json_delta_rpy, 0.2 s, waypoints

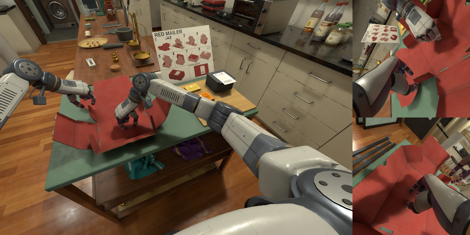R 590 -10 797, 1 0 -100, 0 100 0, 13, tips 15 27 124, 15 65 125, 7 43 74, -9 40 66, -21 39 60. L 719 133 874, 24 3 -97, -10 99 0, 15, tips 15 -26 125, 15 -68 126, 6 -43 74, -10 -40 66, -21 -39 59. Base. Camera 121 -33 1289, 63 -28 -72, -40 -91 0

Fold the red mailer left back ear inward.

{"right": {"position": {"x": 0.1, "y": -1.0, "z": -10.6}, "rotation": {"roll": -0.1, "pitch": 0.4, "yaw": -0.1}, "grip": 0.12, "thumb": {"thumb_x": 0.7, "thumb_y": 2.1, "thumb_z": -0.2}, "index": {"index_x": -0.4, "index_y": 1.8, "index_z": 0.7}, "middle": {"middle_x": -0.1, "middle_y": 0.0, "middle_z": -0.4}, "little": {"little_x": 0.2, "little_y": 0.2, "little_z": -0.1}}, "left": {"position": {"x": 1.2, "y": 0.6, "z": -7.5}, "rotation": {"roll": 0.0, "pitch": 0.1, "yaw": 0.0}, "grip": 0.00, "thumb": {"thumb_x": 0.5, "thumb_y": -10.6, "thumb_z": -3.1}, "index": {"index_x": 1.0, "index_y": 11.6, "index_z": -3.1}, "middle": {"middle_x": 0.0, "middle_y": -0.1, "middle_z": -1.0}, "ring": {"ring_x": 0.0, "ring_y": 0.0, "ring_z": -1.5}, "little": {"little_x": 0.2, "little_y": 0.0, "little_z": -1.0}}, "base": {"forward": 0.0, "left": 0.1, "turn_left": 0.0}}
